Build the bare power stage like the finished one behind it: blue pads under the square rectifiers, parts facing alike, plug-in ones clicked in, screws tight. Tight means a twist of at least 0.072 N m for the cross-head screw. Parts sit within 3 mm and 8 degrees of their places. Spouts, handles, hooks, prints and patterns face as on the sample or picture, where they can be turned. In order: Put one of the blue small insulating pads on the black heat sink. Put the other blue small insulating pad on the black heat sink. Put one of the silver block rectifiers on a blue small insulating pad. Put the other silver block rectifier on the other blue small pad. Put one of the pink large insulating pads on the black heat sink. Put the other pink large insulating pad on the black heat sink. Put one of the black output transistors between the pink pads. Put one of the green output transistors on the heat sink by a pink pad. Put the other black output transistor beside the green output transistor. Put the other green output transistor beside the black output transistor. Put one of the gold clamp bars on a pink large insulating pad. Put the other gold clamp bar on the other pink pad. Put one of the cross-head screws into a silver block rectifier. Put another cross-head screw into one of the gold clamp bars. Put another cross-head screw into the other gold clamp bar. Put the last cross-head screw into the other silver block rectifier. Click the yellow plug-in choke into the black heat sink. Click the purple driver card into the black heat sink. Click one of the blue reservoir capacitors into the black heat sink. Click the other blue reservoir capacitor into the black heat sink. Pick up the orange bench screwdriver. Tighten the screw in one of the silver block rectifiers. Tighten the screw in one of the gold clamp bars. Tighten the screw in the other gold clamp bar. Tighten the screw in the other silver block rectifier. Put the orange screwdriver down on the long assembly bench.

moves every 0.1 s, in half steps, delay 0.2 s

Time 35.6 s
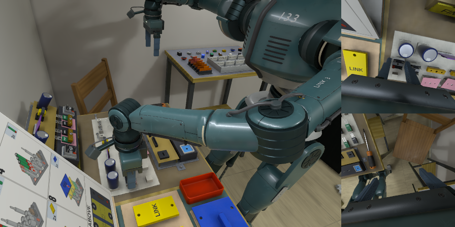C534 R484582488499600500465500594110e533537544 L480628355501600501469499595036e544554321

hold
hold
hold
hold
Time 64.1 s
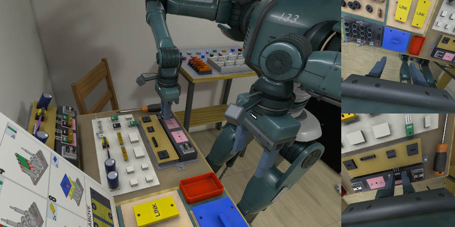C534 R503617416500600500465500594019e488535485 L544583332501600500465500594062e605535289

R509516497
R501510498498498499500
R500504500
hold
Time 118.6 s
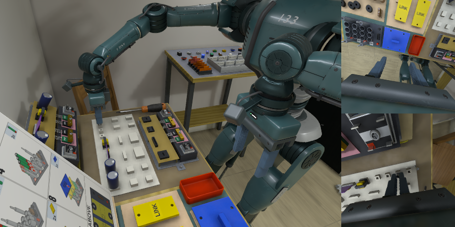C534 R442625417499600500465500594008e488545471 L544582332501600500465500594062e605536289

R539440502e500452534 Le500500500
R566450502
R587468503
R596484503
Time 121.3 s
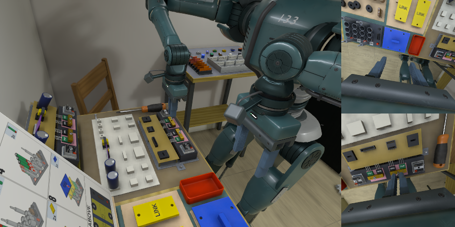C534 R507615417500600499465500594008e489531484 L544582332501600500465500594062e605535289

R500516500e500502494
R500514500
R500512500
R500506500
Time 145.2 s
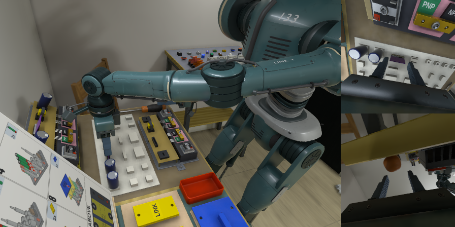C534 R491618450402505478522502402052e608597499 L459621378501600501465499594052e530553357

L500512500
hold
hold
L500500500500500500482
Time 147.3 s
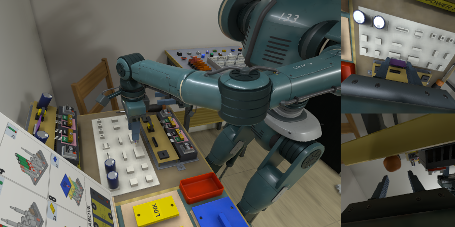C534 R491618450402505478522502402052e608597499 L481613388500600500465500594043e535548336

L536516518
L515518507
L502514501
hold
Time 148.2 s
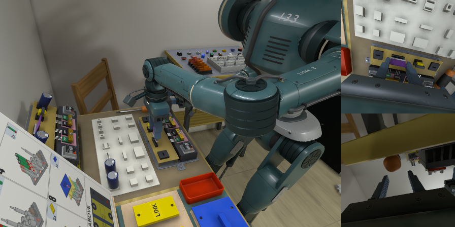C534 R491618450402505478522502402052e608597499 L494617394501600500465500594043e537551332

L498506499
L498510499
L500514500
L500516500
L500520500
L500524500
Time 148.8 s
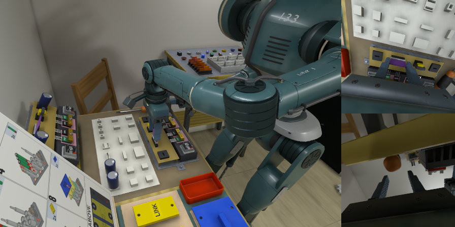C534 R491618450402505478522502402052e608597499 L494619394501600500465500594043e537551333

L499528502
L500534500
L500536500
hold
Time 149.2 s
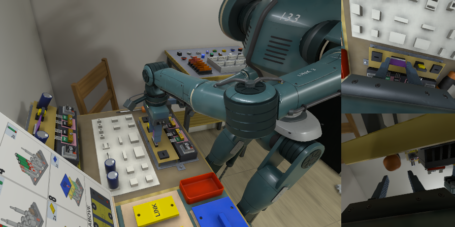C534 R492618450402505478522502402052e608597499 L494620394501600500465500594043e537552333

hold
L500526500
L499516502
L499506502
L499498502
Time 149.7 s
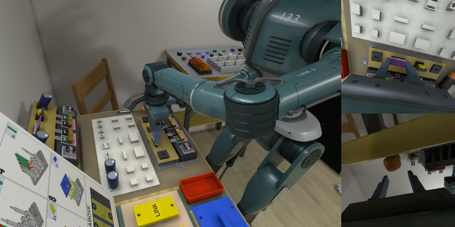C534 R492618450402505478522502402052e608597499 L494620394501600500465500594043e537552333

L499496502
hold
hold
L499496502500500500510
L499496502500500500505
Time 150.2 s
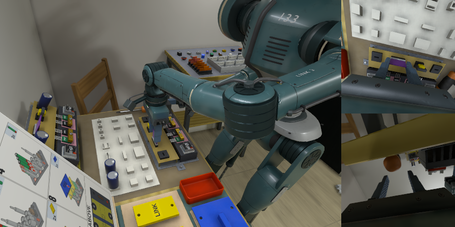C534 R491618450402505478522502402052e608597499 L494620394501600500465500594043e537552333

hold
hold
hold
hold
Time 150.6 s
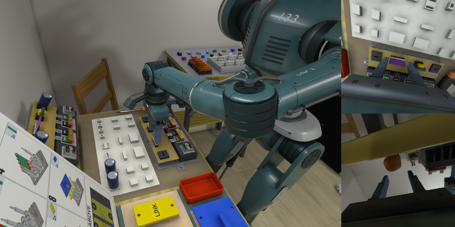C534 R491618450402505478522502402052e608597499 L494619394501600500465500594053e536552333

hold
hold
L500496500
L500486500
L497478495
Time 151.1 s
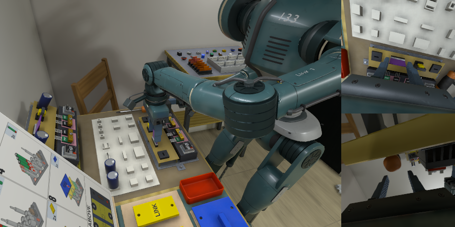C534 R491618450402505478522502402052e608597499 L494620394501600500465500594048e537552333

L492472491
L476476476
L454486454
L440496437500500500486
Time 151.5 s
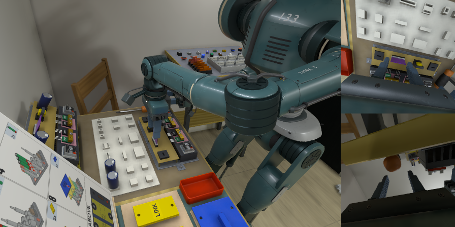C534 R491618450402505478522502402052e608597499 L493614392501600500465500594048e536550332

L431500428
L428504424
L429508427
L435514433
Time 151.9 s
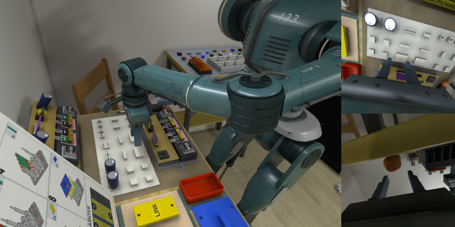C534 R491618450402505478522502402052e608597499 L479614378501600501465500594034e537548331

L444518444499502502500
L462520461
L483522482
L495518496
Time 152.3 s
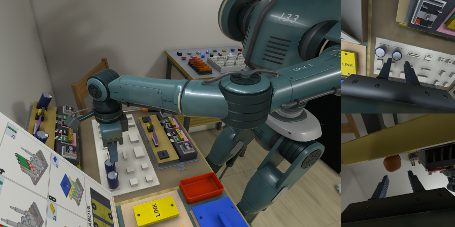C534 R491618450402505478522502402052e608597499 L465617365501600501466499594034e535550336

hold
hold
hold
hold
L500506500
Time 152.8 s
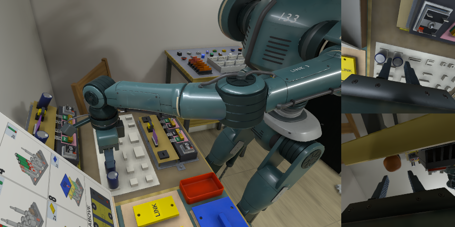C534 R491618450402505478522502402052e608597499 L464619364500600501466499594034e534551339

L500512500
L500518500
L500520500
L500518500
L500514500
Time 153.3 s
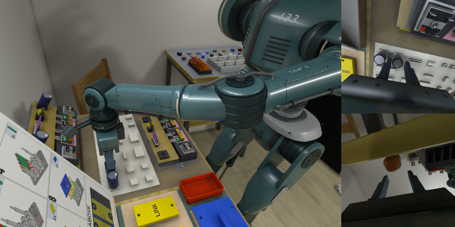C534 R491618450402505478522502402052e608597499 L464622364500600501466499594034e534552339

hold
hold
L499500502500500500486
hold
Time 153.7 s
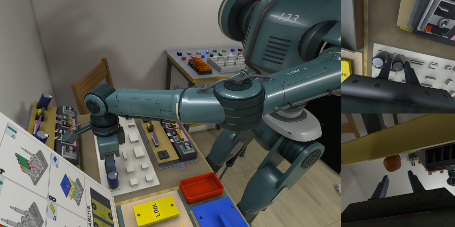C534 R491618450402505478522502402052e608597499 L464625364500600501466499594034e534554340

hold
hold
hold
hold
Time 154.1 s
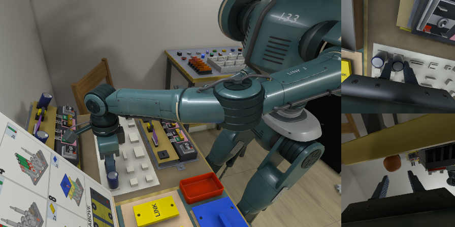C534 R491618450402505478522502402052e608597499 L464625364500600501466499594028e534554340

L500492500
L501480503
L505464512
L508454528
L517460554
L525470579
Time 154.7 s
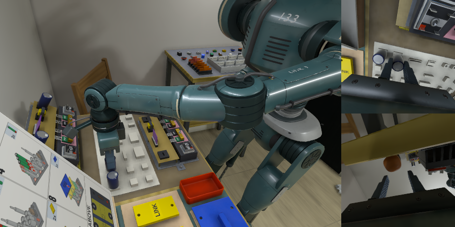C534 R491618450402505478522502402052e608597499 L465620365500600501466499594028e534552339

L531484594
L530492596
L530498596
L530498598
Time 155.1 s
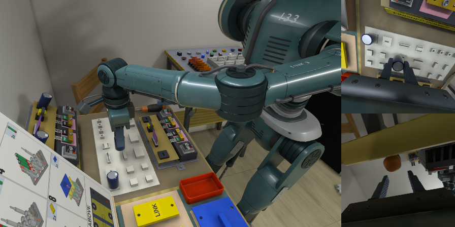C534 R491618450402505478522502402052e608597499 L470614380500600500466500594028e533548340

L530498598
L530498596
L530500596
L529502593
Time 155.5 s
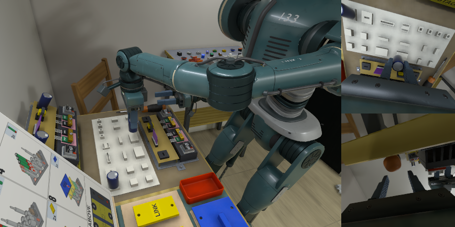C534 R491618450402505478522502402052e608597499 L477613402500600500466500594028e530549349

L522508576
L517514558
L511518533
L503516509
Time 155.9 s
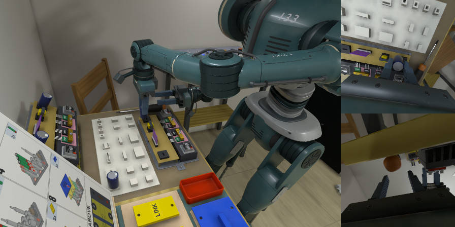C534 R491618450402505478522502402052e608597499 L483614421500600500466500594028e529549362

L500510500
hold
hold
hold
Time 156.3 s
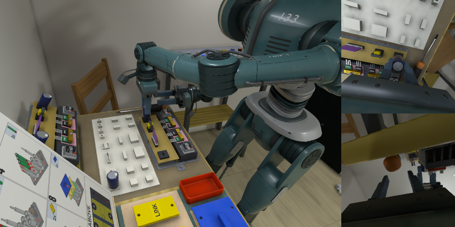C534 R491618450402505478522502402052e608597499 L485617425500600500466500594028e529551365

L500500500500498500500
hold
hold
L500504500
L500510500
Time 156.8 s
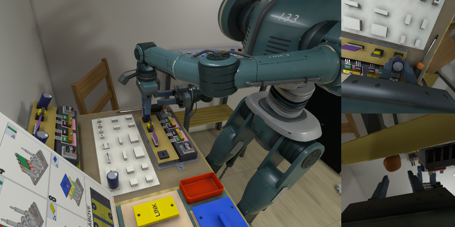C534 R491618450402505478522502402052e608597499 L485617425500600500465500594028e529551365

L500516500
L500522500
L500528500
L501534498
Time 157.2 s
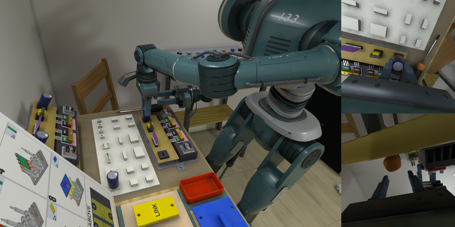C534 R491618450402505478522502402052e608597499 L485619425500600500465500594028e529552366

L501534498
hold
hold
L500522500
L500514500
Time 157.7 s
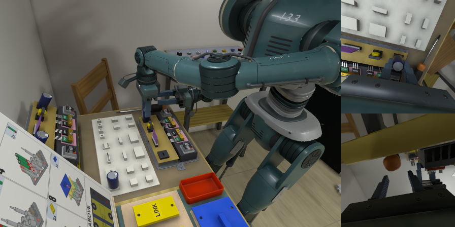C534 R492618450402505478522502402052e608597499 L485620425500600501465499594028e529553366

L500506500
L500498500
hold
hold
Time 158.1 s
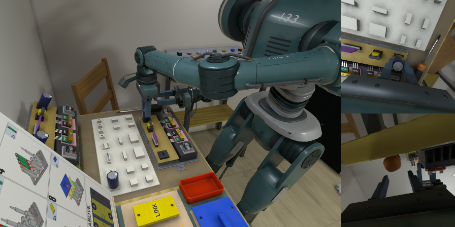C534 R491618450402505478522502402052e608597499 L485620425500600501465499594028e529553365

hold
hold
L500498500500500500510
L500498500500500500506
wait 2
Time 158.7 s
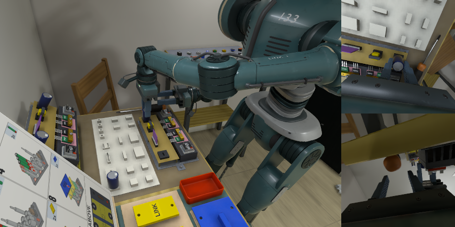C534 R491618450402505478522502402052e608597499 L485620425500600501465499594030e529553365

L500494500
L500486500
L499478497
L500472494
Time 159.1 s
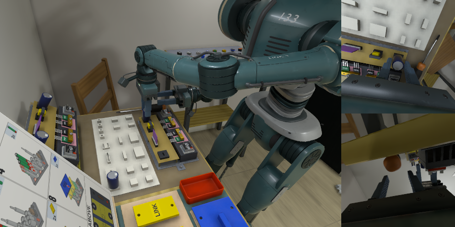C534 R491618450402505478522502402052e608597499 L485619425500600501465499594034e529552365

L497472478
L489476448
L483486421500500500503
L480494405
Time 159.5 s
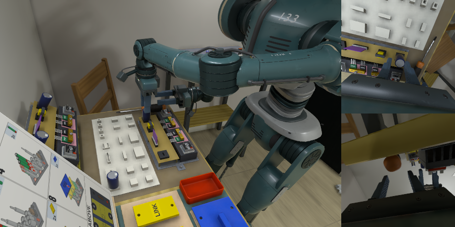C534 R491618450402505478522502402052e608597499 L484613422500600501465499594034e528549363

L480500397
L481502395
L478502397
L478502398
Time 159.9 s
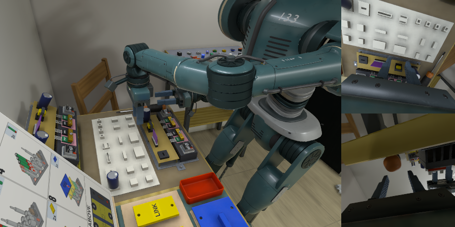C534 R491618450402505478522502402052e608597499 L479612401500600501465499594037e530547348

L480502397
L481502395
L480504399
L478506397498500499500
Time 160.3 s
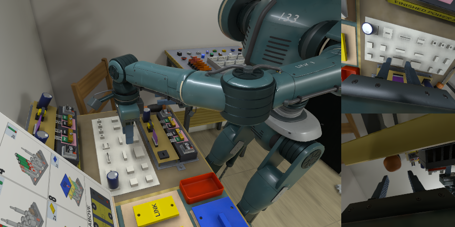C534 R491618450402505478522502402052e608597499 L474612378500600501465499594037e535547335

L481514408
L484526424
L489532448
L495526477
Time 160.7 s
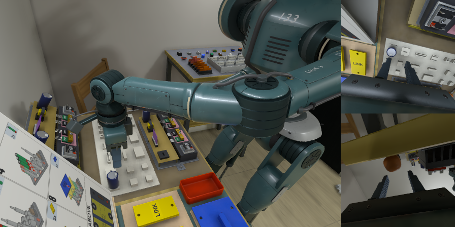C534 R491618450402505478522502402052e608597499 L470614357500600501465499594037e538547329

L499518496
hold
L499502502
hold
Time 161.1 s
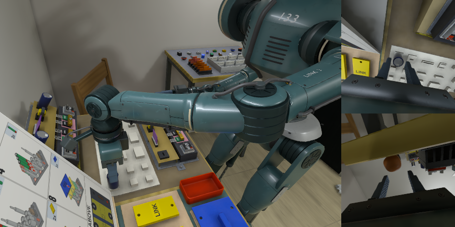C534 R491618450402505478522502402052e608597499 L469620352500600500465500594037e539550328

hold
hold
L500504500
L500510500500498500500
L502518501
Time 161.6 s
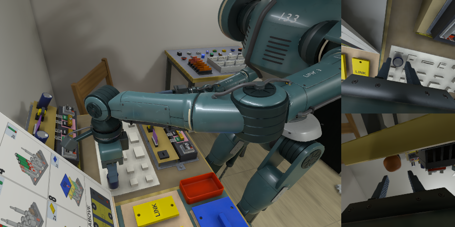C534 R491618450402505478522502402052e608597499 L468620352500600500465500594037e539550329

L502520501
L500518500
L500514500
L500508500
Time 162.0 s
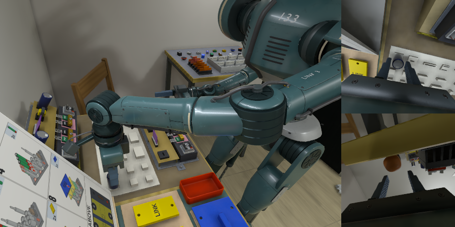C534 R491618450402505478522502402052e608597499 L469623352500600500464500593037e539552329

hold
hold
L501500498500500500483
hold
hold
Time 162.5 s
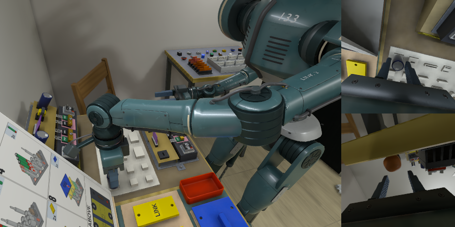C534 R491618450402505478522502402052e608597499 L469625352500600500464500593037e538553330

hold
hold
L500500500500500500491
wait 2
L500490500
L501480503
L510464509
